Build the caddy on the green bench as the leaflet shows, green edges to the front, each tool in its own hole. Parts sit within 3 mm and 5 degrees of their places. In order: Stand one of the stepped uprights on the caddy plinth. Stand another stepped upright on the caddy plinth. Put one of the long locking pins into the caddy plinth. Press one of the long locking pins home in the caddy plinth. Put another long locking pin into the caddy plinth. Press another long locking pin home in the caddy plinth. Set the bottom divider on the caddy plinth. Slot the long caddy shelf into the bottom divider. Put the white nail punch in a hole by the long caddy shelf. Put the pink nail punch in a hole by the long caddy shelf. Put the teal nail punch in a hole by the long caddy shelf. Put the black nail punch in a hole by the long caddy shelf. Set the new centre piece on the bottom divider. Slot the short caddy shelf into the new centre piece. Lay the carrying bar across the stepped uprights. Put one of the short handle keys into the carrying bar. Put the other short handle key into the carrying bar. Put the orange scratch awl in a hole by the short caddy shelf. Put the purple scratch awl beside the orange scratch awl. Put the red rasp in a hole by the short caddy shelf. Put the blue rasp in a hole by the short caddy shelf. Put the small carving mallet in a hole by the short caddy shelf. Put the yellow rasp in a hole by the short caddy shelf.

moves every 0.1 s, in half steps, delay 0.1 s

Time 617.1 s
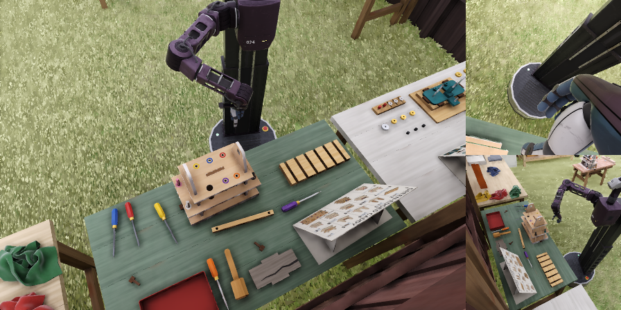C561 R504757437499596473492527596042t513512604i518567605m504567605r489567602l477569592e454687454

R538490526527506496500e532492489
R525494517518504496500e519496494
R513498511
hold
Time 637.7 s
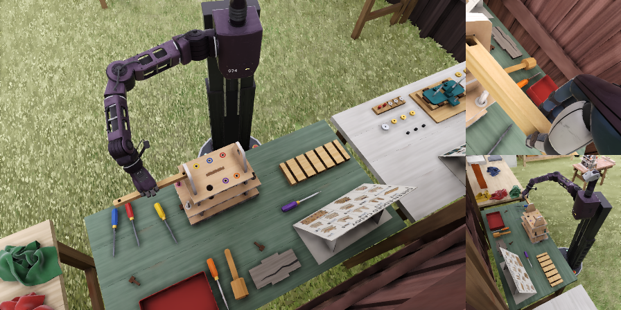C561 R426753355503600500562498421014t512523605i518550606m502548606r489545602l477543591e401694436

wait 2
R503498504
hold
R504498504
R519498512
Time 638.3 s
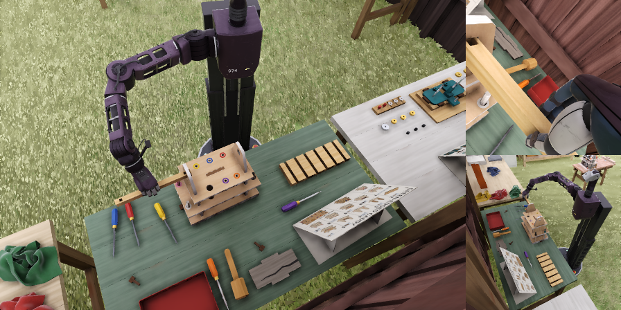C561 R426753356503600500562498421014t512523604i517550606m502548606r489545602l477543591e401694437

R535498520
R544498524498498499500
R545498522i499477488l500499500
R545498522
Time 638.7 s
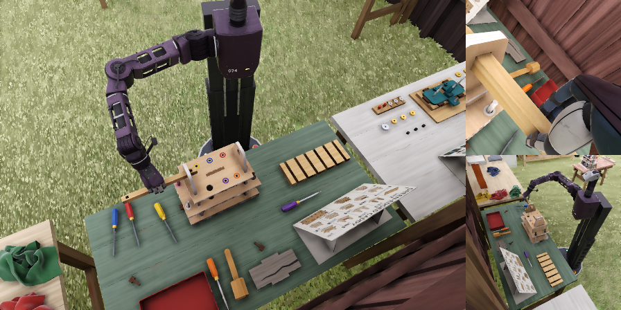C561 R435753360503600499562497422014t513522605i518550606m502548606r489545602l477543592e399693439

R545498522
R546498525t501536483i497478489l500501500
R546498525
R543498526
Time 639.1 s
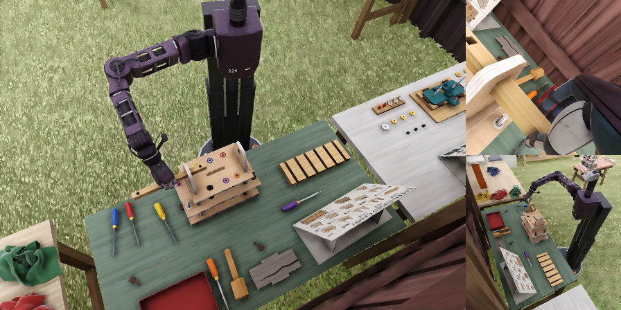C561 R442753363503600499562497422014t513522605i520550606m503548606r489545602l477544592e399692439

R539498524l500499499
R528498516
R513498509
hold
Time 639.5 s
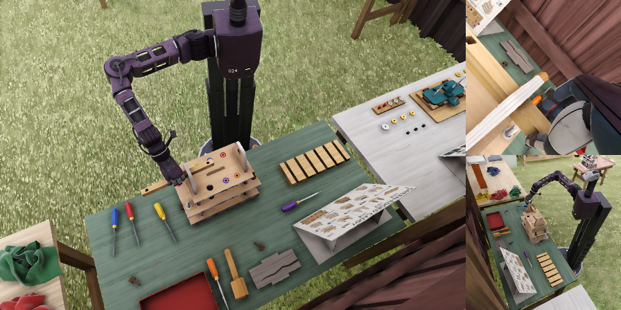C561 R448753366503600499562497422014t513522605i520550606m503548606r489545602l477544591e399692439

hold
Rt499529489i497483492m501492496r501496498
Rt499510498i499494498m500497499r500499499
Rt500499500i500501500m500501500r500501500l500501500
Rt500497500i501503500m500503500r500503500l500504500
